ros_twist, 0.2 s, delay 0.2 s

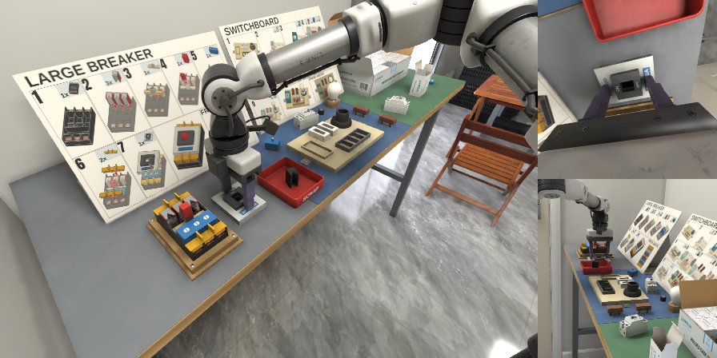R 715 -95 31, 0 0 -100, -97 25 0, 62. Base. Camera 440 225 423, 40 -65 -65, -86 -51 -2

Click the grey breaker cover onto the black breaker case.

twist: {linear: {x: -0.005, y: 0.001, z: -0.001}, angular: {x: 0.00, y: 0.00, z: 0.00}}
gripper: {position: 0.029}
cmd_vel: {linear: {x: 0.000, y: 0.000}, angular: {z: 0.00}}
